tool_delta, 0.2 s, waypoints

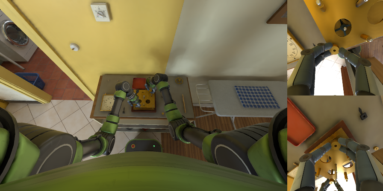R 58 836 476, 0 100 -1, 83 -1 -56, 17, tips 0 -18 144, 12 16 146, -12 16 146. L -75 836 338, 0 100 0, 87 0 -48, 16, tips 0 18 144, 12 -15 146, -12 -16 146. Base. Head 0 63. Camera 953, 0 89 45, 100 0 0

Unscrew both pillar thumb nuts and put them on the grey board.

R499500500500500439483t500516493i500487494m500488495 L501499500500500439484t500481491i500517493m500517493 B500500500
